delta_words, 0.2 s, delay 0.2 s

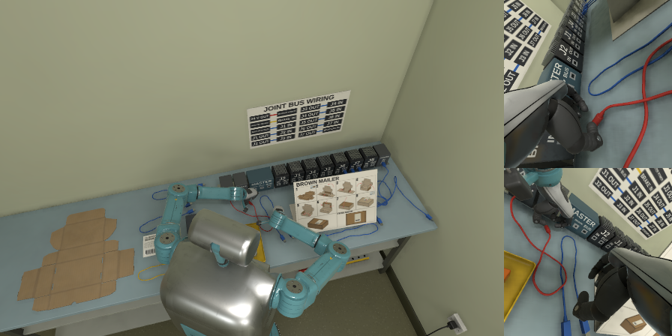R 55 1400 791, -1 100 0, 19 0 98, 17, tips 17 25 106, 17 69 107, 6 43 74. L -86 1467 956, -11 99 11, -72 -1 -69, 14, tips 17 -27 106, 17 -68 108, 6 -44 74. Base. Camera 1492, -4 78 63, 100 5 0

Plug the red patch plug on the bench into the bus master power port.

R right 0 open 1t500500500i500500500m500500499 L down 23 tipnear 1 cw 2 tipright 2t500500500i500500500m500501500 B500500500
